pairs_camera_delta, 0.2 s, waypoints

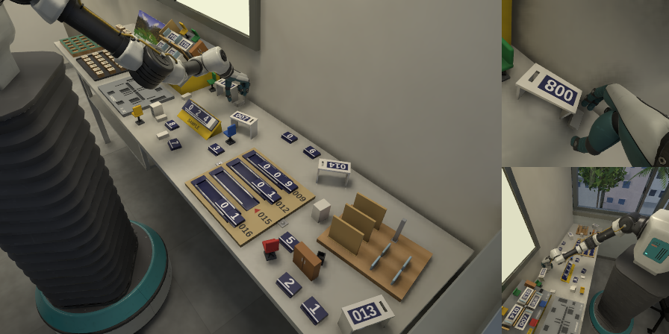R -59 -299 1368, 1 74 67, 73 -47 50, 58, tips 15 10 124, 23 83 126, 7 83 125, -10 40 66, -21 39 59. Base. Camera 754, -1 -74 -68

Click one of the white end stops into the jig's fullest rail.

position x=+5 y=+0 z=+7 grip=-7 thumb thumb_x=+0 thumb_y=+4 thumb_z=+0 index index_x=+0 index_y=-4 index_z=+0 middle middle_x=+0 middle_y=-4 middle_z=+0 ring ring_x=+0 ring_y=+0 ring_z=-1 little little_x=+0 little_y=+0 little_z=+0 | base forward=+0 left=+0 turn_left=+0.0
